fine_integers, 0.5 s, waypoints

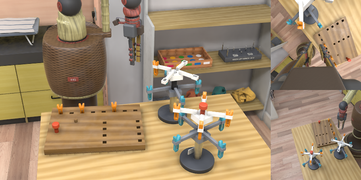R 508 327 289, 2 3 -100, 89 -45 0, 27. Camera 1973 252 1059, -84 5 -54, 6 100 0
50816,32738,28908,-26642,-16341,-527,2652

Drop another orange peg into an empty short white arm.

52813,14588,21762,-25005,-18953,-197,2956
